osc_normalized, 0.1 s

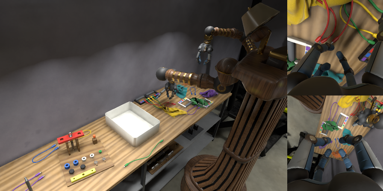R 536 -125 486, 0 0 -100, 98 -20 0, 44, tips 0 -32 178, 31 0 179, 0 31 178, -32 0 179. L 707 65 67, 1 1 -100, 23 97 1, 162, tips 0 147 155, 17 0 179, 0 -34 132, -19 0 179. Base. Camera -479 1331 1170, 66 -52 -54, -59 -81 5

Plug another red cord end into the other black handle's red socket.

[0.000, 0.000, 0.000, 0.000, 0.000, 0.000, 0.55, 0.000, 0.000, 0.000, 0.000, 0.000, 0.000, 0.000, 0.000, 0.000, 0.000, 0.000, 0.000, 0.000, 0.000, 0.000, 0.000, 0.000, 0.000, -0.66, 0.000, 0.000, 0.000, 0.000, 0.000, 0.000, 0.000, 0.000, 0.000, 0.000, 0.000, 0.000, 0.000, 0.000, 0.000]
